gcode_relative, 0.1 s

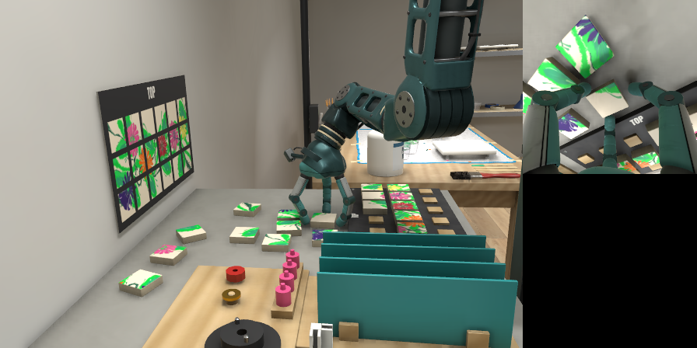R 262 -234 18, 0 0 -100, -90 -44 0, 64, tips 0 -41 152, 35 20 153, -35 20 153. Base. Camera 208 659 366, 19 -94 -27, -98 -19 -5

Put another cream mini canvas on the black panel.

G91 G1 X0.0 Y0.0 Z0.0 A0.0 B0.0 C0.0 S64.6
